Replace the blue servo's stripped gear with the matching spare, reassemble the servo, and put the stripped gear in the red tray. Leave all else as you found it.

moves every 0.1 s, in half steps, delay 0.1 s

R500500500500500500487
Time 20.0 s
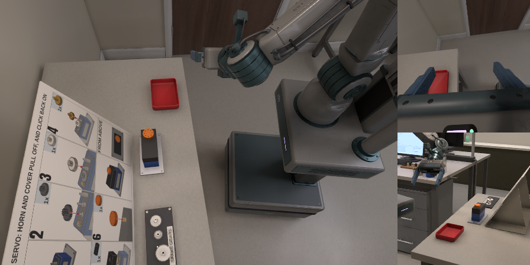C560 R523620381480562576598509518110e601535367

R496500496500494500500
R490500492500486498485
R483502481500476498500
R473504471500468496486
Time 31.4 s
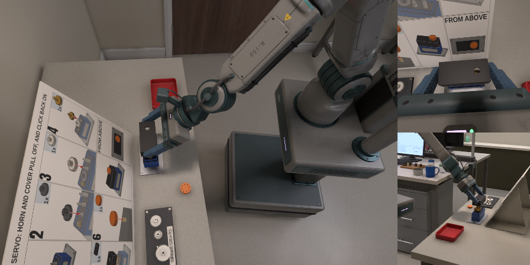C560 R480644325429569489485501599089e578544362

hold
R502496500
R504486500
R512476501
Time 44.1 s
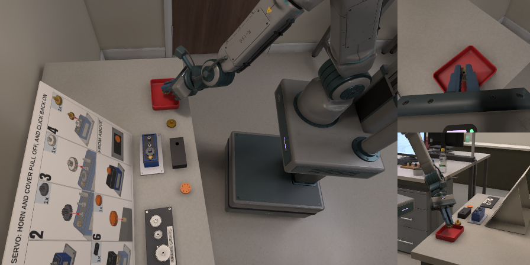C560 R488658380436569533547501588008e575545368

R490530506
R494532504
R498526500
R500516500
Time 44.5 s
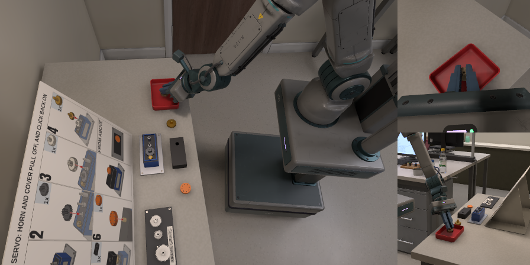C560 R486662381436569533547501588008e570548368

R500508500500500500520
hold
hold
hold
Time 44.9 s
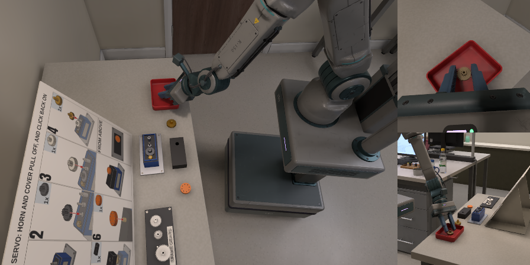C560 R486665381436569533547501588028e568549369

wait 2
R500490500
R500480496500498500496
R499470478500494500500
R500468454500492500500
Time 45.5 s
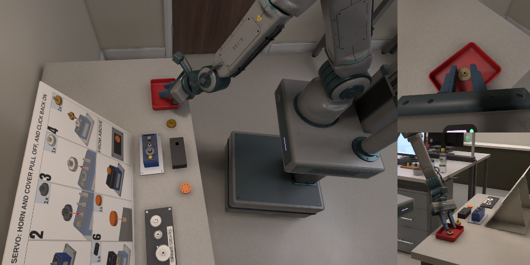C560 R486663381436569533546501589024e569548368

R499468426500486500500
R500470406500482500500
R500474394500482502500
R501478392500482502500
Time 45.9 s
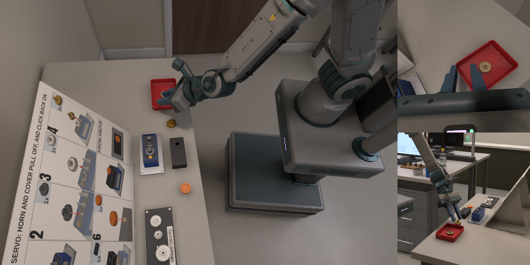C560 R486656365433569526537501593024e575545365

R501482392500480500500
R501482394500480500500
R501484392500482502500
R501486390500482502500
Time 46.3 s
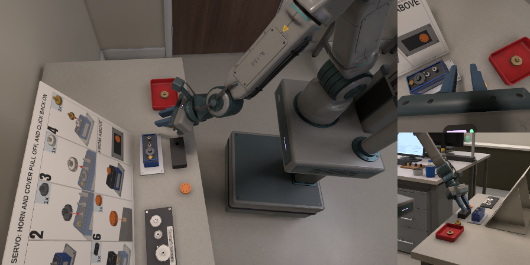C560 R487652343429569517524501597024e578544359

R501490390500480500500
R501492392500480500500
R501494392500480502500
R501496390500480502500
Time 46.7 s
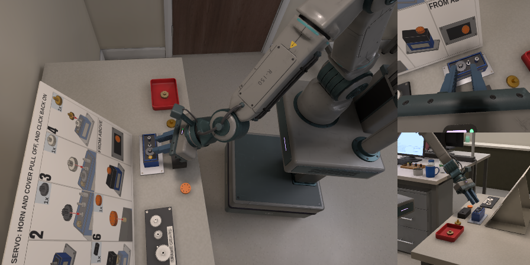C560 R487650320427568507511501599024e577546353

R501498390500482502500
R501502390500482502500
R503508392500480502500
R502514394500480500500
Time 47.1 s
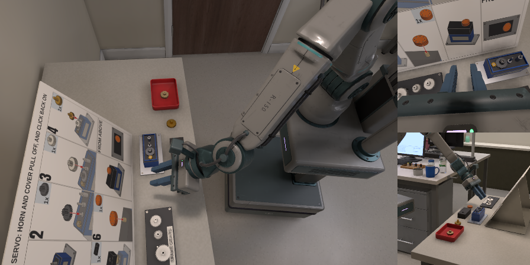C560 R487650297426567498498501600024e575550346

R502524402500480500500e471536467
R500534414500482502500
R500538442498486502500
R501534468498490500500
